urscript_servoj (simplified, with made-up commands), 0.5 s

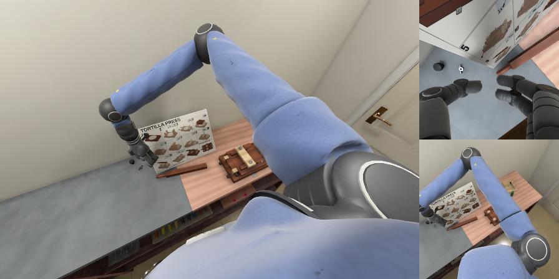R joints 97 13 -114 104 -67 2 -36, 673 53 1024, -1 -1 -100, -81 -58 2, 25, tips 0 -25 158, 15 23 160, -15 23 160. Torso joints 892. Base. Head -30 49. Camera 127 -42 1705, 57 -33 -75, -50 -87 0
servoj([1.7003, 0.2322, -1.9941, 1.8172, -1.1733, 0.0359, -0.6309])
rq_move(213)
set_thumb([0.000, -0.025, 0.158])
set_index([0.015, 0.023, 0.160])
set_middle([-0.015, 0.023, 0.160])
set_torso([0.892])
set_base([0.000, 0.000, 0.0000])
set_head([-0.5204, 0.8502])

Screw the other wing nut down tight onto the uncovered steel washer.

servoj([1.6192, 0.0713, -2.0327, 1.5209, -1.1241, 0.0728, -0.8125])
set_thumb([0.000, -0.025, 0.159])
set_base([0.000, 0.000, 0.0004])
